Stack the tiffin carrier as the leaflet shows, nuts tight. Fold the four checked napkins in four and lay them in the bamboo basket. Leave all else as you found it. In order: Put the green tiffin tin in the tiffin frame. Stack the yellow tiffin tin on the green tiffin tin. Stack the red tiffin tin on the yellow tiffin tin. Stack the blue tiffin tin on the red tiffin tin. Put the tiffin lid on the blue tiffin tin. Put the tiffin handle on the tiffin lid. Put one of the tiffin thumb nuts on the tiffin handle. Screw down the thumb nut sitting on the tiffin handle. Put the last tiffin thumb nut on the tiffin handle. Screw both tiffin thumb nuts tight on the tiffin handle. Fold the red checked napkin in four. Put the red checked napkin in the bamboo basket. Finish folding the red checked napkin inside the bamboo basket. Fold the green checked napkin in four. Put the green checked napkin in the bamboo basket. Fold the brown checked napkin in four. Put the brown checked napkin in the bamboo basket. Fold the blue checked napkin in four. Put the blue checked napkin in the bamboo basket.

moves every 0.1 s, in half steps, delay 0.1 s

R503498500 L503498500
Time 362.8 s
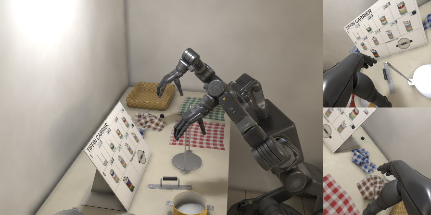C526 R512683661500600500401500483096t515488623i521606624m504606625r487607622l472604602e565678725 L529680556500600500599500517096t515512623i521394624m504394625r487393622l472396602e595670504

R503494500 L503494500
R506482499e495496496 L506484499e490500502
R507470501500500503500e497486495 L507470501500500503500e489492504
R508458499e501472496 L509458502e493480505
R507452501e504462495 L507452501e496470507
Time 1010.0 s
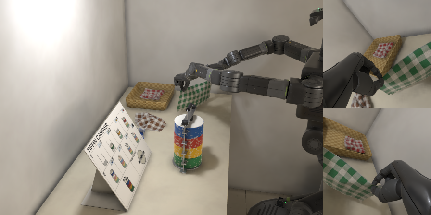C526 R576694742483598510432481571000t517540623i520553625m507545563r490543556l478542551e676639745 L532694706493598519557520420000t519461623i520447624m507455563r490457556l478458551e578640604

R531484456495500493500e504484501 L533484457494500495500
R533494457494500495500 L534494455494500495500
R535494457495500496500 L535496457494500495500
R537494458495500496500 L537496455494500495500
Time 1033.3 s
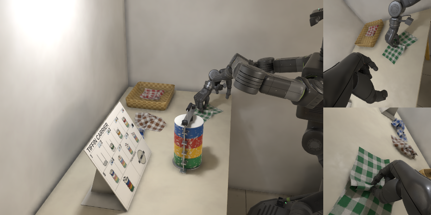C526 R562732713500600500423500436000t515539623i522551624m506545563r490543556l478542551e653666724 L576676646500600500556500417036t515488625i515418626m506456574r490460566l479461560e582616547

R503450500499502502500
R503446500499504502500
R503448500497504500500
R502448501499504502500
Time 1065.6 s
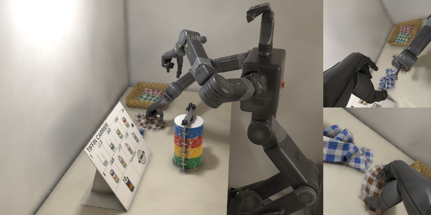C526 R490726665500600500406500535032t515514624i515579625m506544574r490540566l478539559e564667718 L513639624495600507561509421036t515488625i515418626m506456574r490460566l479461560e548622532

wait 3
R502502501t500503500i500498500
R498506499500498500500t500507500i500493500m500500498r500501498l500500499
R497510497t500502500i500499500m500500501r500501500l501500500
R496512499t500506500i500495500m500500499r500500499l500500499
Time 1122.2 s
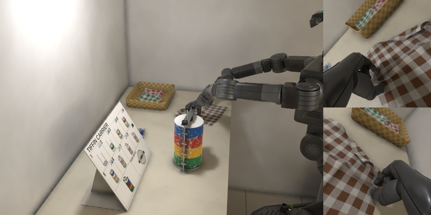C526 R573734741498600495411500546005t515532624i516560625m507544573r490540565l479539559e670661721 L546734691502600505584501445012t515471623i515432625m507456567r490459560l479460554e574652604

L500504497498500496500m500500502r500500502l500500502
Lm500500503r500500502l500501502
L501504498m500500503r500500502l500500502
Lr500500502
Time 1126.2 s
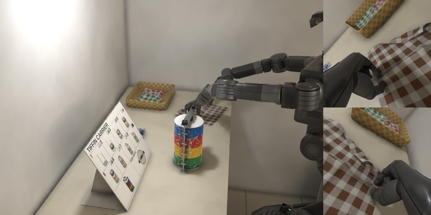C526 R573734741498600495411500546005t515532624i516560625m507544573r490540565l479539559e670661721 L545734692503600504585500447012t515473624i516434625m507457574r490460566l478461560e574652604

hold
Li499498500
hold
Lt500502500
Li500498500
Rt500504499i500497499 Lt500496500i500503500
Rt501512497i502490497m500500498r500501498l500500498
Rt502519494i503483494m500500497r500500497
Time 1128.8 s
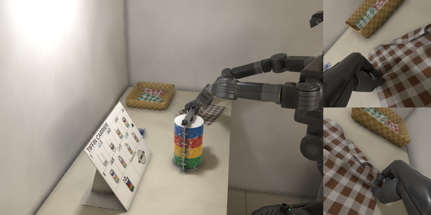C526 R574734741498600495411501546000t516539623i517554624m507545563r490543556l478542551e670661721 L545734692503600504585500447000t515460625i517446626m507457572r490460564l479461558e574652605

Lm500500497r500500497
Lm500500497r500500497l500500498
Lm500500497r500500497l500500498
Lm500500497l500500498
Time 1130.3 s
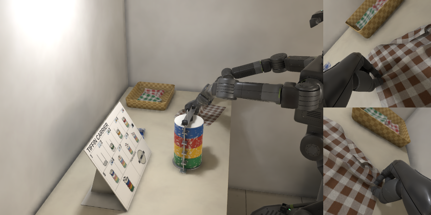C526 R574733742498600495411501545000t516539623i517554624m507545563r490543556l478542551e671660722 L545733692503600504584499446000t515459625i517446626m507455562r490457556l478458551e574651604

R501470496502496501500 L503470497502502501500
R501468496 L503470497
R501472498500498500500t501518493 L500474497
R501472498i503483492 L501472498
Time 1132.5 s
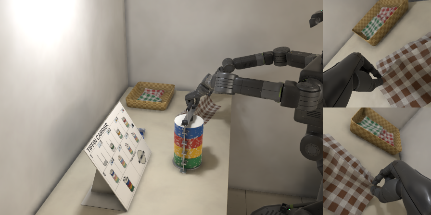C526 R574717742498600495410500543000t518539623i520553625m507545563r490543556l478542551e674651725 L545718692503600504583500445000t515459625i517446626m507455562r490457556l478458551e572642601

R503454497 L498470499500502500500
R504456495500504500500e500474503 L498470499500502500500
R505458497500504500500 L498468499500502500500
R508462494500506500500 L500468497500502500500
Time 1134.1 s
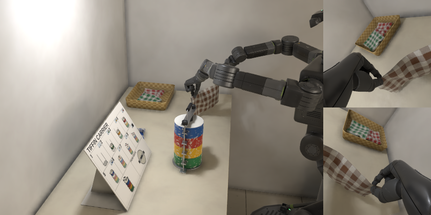C526 R586695727496600496423500564000t518539623i520553625m507545563r490543556l478542551e685636730 L545696688503600503571500430000t515459625i517446626m507455562r490457556l478458551e568630590

R528498466500510500500 L509496479500514500500
R529498464501510498500 L513498477500514500500
R529498467500510497500 L517498476500514500500
R528496466498510499500 L520498475500514500500
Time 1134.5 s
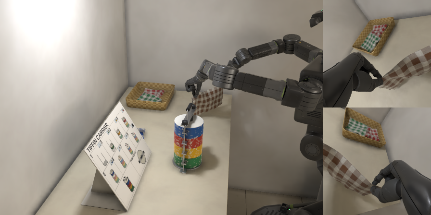C526 R592695721496600497428500569000t518539623i520553625m507545563r490543556l478542551e686636731 L547695684504600503564500423000t515459625i517446626m507455562r490457556l478458551e566630585

R529496464500512500500 L522496474500514500500
R530498463500510500500 L524498473500514500500
R525498469500508500500 L522498476500510500500
R519498477500506500500 L517498483500508500500
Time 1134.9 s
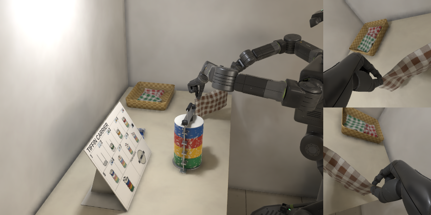C526 R597695714496600497433500574000t518539623i520553625m507545563r490543556l478542551e687636731 L551695679504600503557500418000t515459625i517446626m507455562r490457556l478458551e565630579

hold
L504498495
hold
hold
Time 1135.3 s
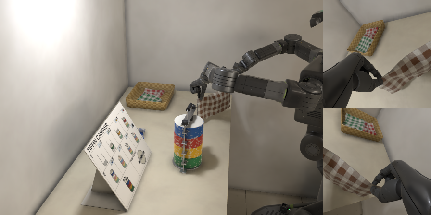C526 R599695712496600497435500576000t518539623i520553625m507545563r490543556l478542551e687636731 L553695678504600503554500416000t515459625i517446626m507455562r490457556l478458551e565630578

L501498498
hold
hold
hold
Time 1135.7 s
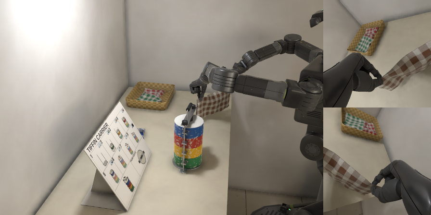C526 R599695712496600497435500576000t518539623i520553625m507545563r490543556l478542551e687636731 L553695678504600503555500416000t515459625i517446626m507455562r490457556l478458551e565630578

hold
hold
hold
hold
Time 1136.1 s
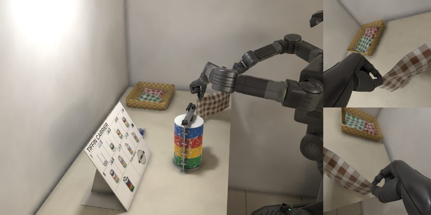C526 R599695712496600497435500576000t518539623i520553625m507545563r490543556l478542551e687636731 L553695678504600503555500416000t515459625i517446626m507455562r490457556l478458551e565630578

hold
hold
hold
hold
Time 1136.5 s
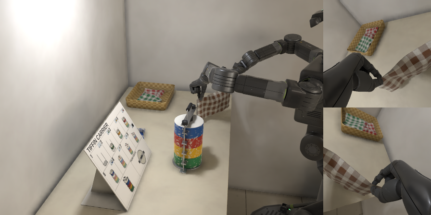C526 R599695712496600497435500576000t518539623i520553625m507545563r490543556l478542551e687636731 L553695678504600503555500416000t515459625i517446626m507455562r490457556l478458551e565630578

R503502497 L503502497
R504508495e500496500 L503508497
R504514495 L503512497
R501514498 L501514498
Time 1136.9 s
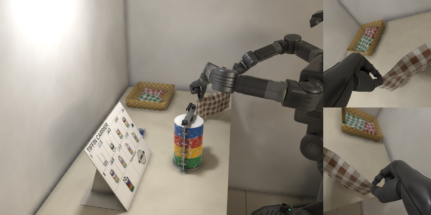C526 R599696712496600497435500576000t518539623i520553625m507545563r490543556l478542551e687635731 L553697678504600503555500416000t515459625i517446626m507455562r490457556l478458551e565631578

R499514502 L499514502
R496512507 L495512506
R493508512 L491510511
R490508515 L490508515e504504521
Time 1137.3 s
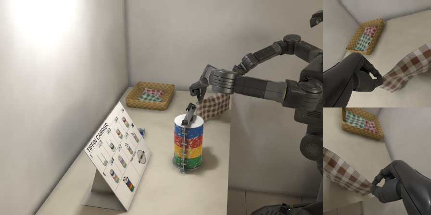C526 R598699713496600497435500576000t518539623i520553625m507545563r490543556l478542551e687637731 L552699678504600503555500416000t515459625i517446626m507455562r490457556l478458551e565633580

R487508515 L489508517
R487508515 L489506517
R489506514 L490506515
R489504514 L491504514
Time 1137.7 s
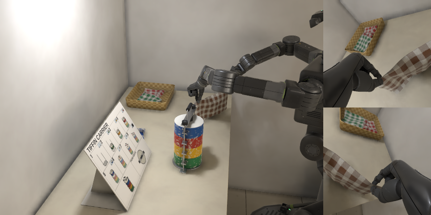C526 R596701717496600497435500576000t518539623i520553625m507545563r490543556l478542551e686638731 L549702682504600503555500416000t515459625i517446626m507455562r490457556l478458551e566634584

R490504512 L490504512
R491504514 L490504512
R494502511 L491504511
R495500509 L494500508
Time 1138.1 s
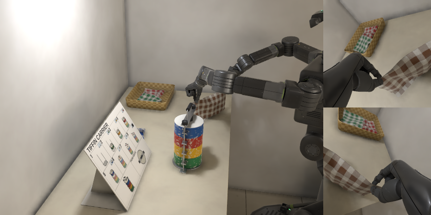C526 R593703719496600497434500576000t518539623i520553625m507545563r490543556l478542551e685639730 L547703685504600503554500416000t515459625i517446626m507455562r490457556l478458551e566636586

L497498503
hold
R501498498
hold
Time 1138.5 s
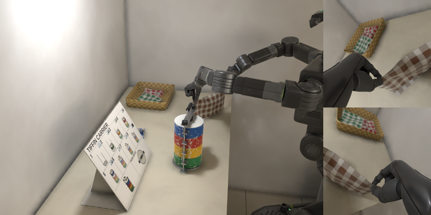C526 R593703720496600497434500576000t518539623i520553625m507545563r490543556l478542551e685640730 L547703686504600503555500416000t515459625i517446626m507455562r490457556l478458551e566636587

hold
hold
hold
hold
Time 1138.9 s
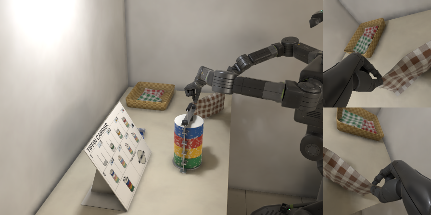C526 R593703720496600497434500576000t518539623i520553625m507545563r490543556l478542551e685640730 L547703686504600503555500416000t515459625i517446626m507455562r490457556l478458551e566636587

hold
hold
hold
hold
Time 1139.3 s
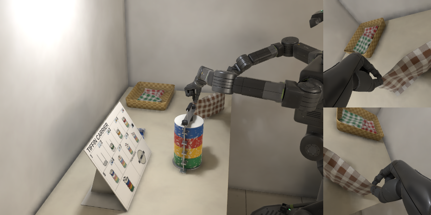C526 R593703720496600497435500576000t518539623i520553625m507545563r490543556l478542551e685640730 L547703686504600503555500416000t515459625i517446626m507455562r490457556l478458551e566636587

R500498497 L504498495
L506498492
L509498489
R500498497 L509500486
L509500486
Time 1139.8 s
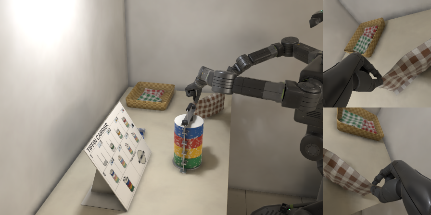C526 R593703720496600497435500576000t518539623i520553625m507545563r490543556l478542551e684640730 L548703684504600503555500416000t515459625i517446626m507455562r490457556l478458551e566636586

L507502488
L510502490
R500498500 L509506489
L508508491
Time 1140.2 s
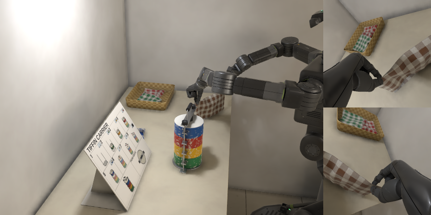C526 R592703720496600497435500576000t518539623i520553625m507545563r490543556l478542551e684640730 L549704682504600503555500416000t515459625i517446626m507455562r490457556l478458551e565636584

R500500500 L505510491
L505508494
L505504494
hold
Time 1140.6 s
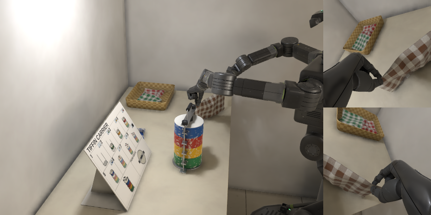C526 R592703720496600497435500576000t518539623i520553625m507545563r490543556l478542551e684640730 L550706681504600503555500416000t515459625i517446626m507455562r490457556l478458551e565637583

R501498498 L503500497
Le502494504
hold
hold
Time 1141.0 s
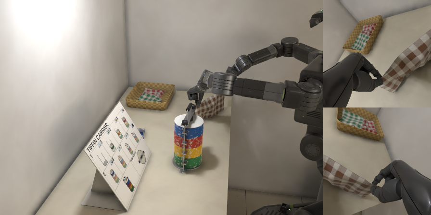C526 R592703720496600497434500576000t518539623i520553625m507545563r490543556l478542551e684640730 L550706681504600503555500416000t515459625i517446626m507455562r490457556l478458551e565636583

hold
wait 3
R496500505 L497498503
R493502512 L494500511
R488506518 L488504518
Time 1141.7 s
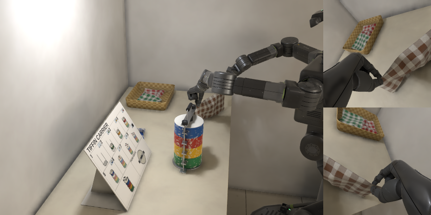C526 R592704721496600497435500576000t518539623i520553625m507545563r490543556l478542551e684640730 L550706682504600503555500416000t515459625i517446626m507455562r490457556l478458551e566636584

R484508523 L484508523
R482512522 L484510523
R484512523e488504495 L484510523502500501500
R485516521502500501500e488506495 L484510520503500503500
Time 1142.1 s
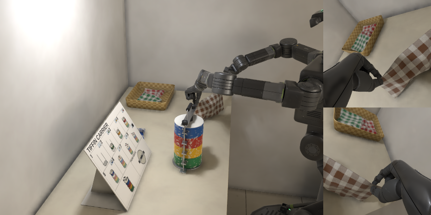C526 R588706726496600496435500576000t518539623i520553625m507545563r490543556l478542551e682642729 L546709686504600503554500416000t515459625i517446626m507455562r490457556l478458551e567639589

R484516523e487508494 L485514519503500503500
R484520520 L485518519503500503500
R484520520502502501500 L486518520503500503500
R486522520503500503500 L486520517503500503500
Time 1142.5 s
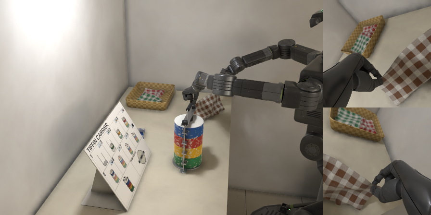C526 R585710730496600497434500576000t518539623i520553625m507545563r490543556l478542551e679644728 L543712690503600505554502416000t515459625i517446626m507455562r490457556l478458551e568643593

R488520518 L488518518503500503500
R488522518 L486520517504500501500
R486522517 L489522517504500501500
R486524517502500501500 L487522515503500503500
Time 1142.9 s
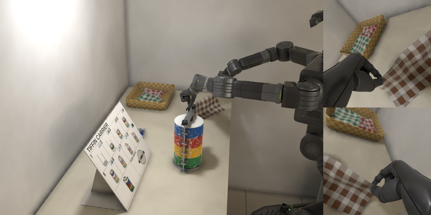C526 R582715734495600498434498575000t518539623i520553625m507545563r490543556l478542551e677647727 L540716694502600506554504416000t515459625i517446626m507455562r490457556l478458551e570647597

R487524515503500503500 L490522515503500503500
R489526514 L489524514503500503500
R491528514 L490524512503500503500
R490526512500502503500 L490524512503500503500
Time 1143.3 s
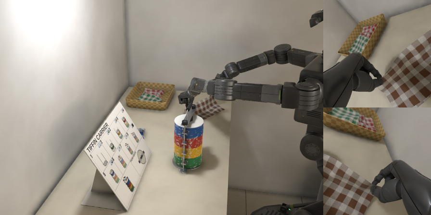C526 R579721738494600499434497575000t518539623i520553625m507545563r490543556l478542551e674651725 L537722698501600508554507416000t515459625i517446626m507455562r490457556l478458551e573652601

R491526511 L491524511
R492528509503500503500e485514490 L491526511
R492528509 L492526509502500501500
R495524506 L496520507
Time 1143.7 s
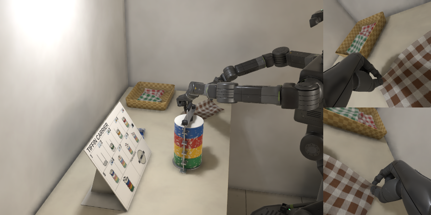C526 R577726740493600500435495576000t518539623i520553625m507545563r490543556l478542551e672653724 L535727701500600509554508416000t515459625i517446626m507455562r490457556l478458551e576658606

R497516503 L497514503503498503500
R499506502 L499506502
hold
hold
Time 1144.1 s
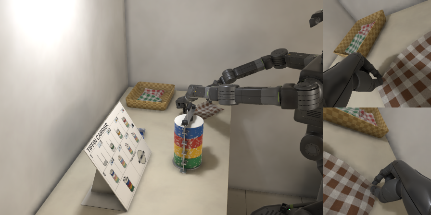C526 R576729742493600500435495576000t518539623i520553625m507545563r490543556l478542551e671655723 L535730702499599511555509417000t515459625i517446626m507455562r490457556l478458551e577660607

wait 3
L503496497
hold
L503496497
hold
hold
Rt499514494i499485493r500499501 Lt502480491i503521491m500500501r500500501l500500501
Rt498498499i497501499m500499504r500498503l500500502 Lt500499498i500502498m500501505r500500503l500500503
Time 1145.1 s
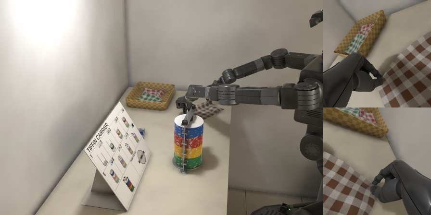C526 R576729742493600500435495576000t517539623i519554625m507545563r490543556l478542551e671655723 L535730702499599511555509417000t515459625i517446626m507455563r490457556l478458551e577660607

Rt498479501i496521501m500500506r500499505l501497505 Lt500521500i498479500m500502510r500502507l501502506
Rt499473501i498528501m499499509r500498506l501497507 Lt500528499i498473499m500500508r500503508l501502507
Rt500475501i499526501r500499504 Lt500529499i498472499r500502506
Rt500487500m500499505r500500502l500500504 Lt500515499i500487499m500500502r500501503l501501503
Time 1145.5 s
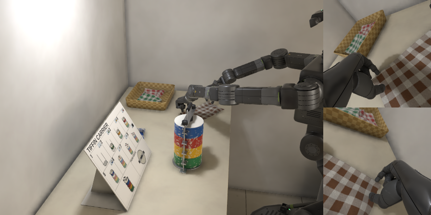C526 R576729742493600500435495576030t515516624i515578625m506544572r490541562l479539557e671655723 L535730702499599511555509417029t515483624i515422626m507456572r490460564l478460558e577660607

Rt500496500i500504500r500500502l500500502 L503496497498502499500i500496500m500501503r500500502l500500501
Rr500500502 Ll500500501
Rr500500502 L503498497500500500500
Rr500500502
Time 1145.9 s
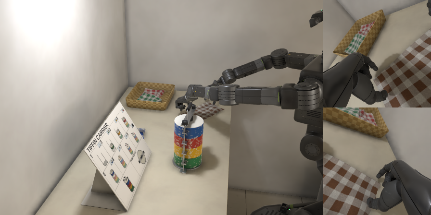C526 R576729742493600500435495576036t515512624i515582625m507543574r490541564l478539559e671655723 L535730702500600510554508416037t515489624i515418626m507457574r490460566l478461559e577660608

L503496497
Rr500499501
hold
hold
R501486498 L503486497
